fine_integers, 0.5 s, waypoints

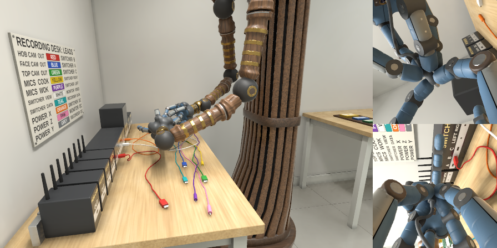R 480 20 166, 86 48 -16, -45 56 -69, 7, tips 0 -15 177, 12 -1 182, 1 11 178, -17 0 179. L 508 22 164, 2 -100 6, -25 -6 -97, 7, tips 0 11 161, 116 0 177, 1 -15 163, -116 0 177. Base. Camera 535 1170 436, -14 -96 -25, -99 15 -3
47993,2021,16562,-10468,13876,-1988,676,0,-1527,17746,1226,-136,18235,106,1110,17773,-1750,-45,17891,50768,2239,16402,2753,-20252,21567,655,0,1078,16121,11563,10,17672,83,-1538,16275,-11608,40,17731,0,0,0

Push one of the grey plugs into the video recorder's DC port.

48061,2352,16764,-10466,13785,-1909,0,0,-731,17326,-1093,-33,16816,5,-235,16945,-112,42,16976,50667,1964,16322,2745,-20200,21569,1204,0,1409,16095,11585,7,17685,127,-1823,16237,-11600,40,17737,-3,-1,2
